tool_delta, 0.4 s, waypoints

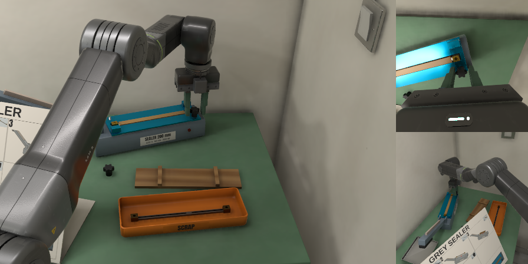R 30 695 1136, 0 100 0, 97 0 23, 32. Base. Camera 780, 3 56 83, 100 -5 0

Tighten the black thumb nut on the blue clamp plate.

R500500500500500465500 B500500500
